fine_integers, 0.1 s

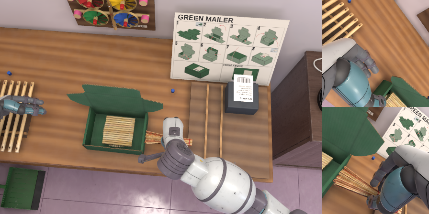R 641 -29 974, 0 0 -100, 100 -7 0, 20, tips 22 36 153, 29 77 155, 6 76 154. L 719 424 1052, 10 -87 -48, -54 -45 71, 55, tips 21 -20 153, 30 -96 155, 6 -96 154. Base. Camera 372 -8 2100, 32 1 -95, 2 -100 0
64081,-2884,97364,-22975,-21388,51,2048,2212,3563,15311,2928,7710,15499,587,7591,15426,71874,42403,105200,20321,-5338,4518,5503,2090,-2046,15313,3010,-9568,15454,563,-9612,15436,0,0,0

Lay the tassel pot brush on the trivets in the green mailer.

64373,2369,97264,-22978,-21414,-12,564,2409,4861,14999,2981,6856,15179,602,7307,15304,71861,42419,105219,20316,-5338,4529,5483,2099,-2015,15317,3008,-9576,15453,565,-9617,15431,-1,1,0
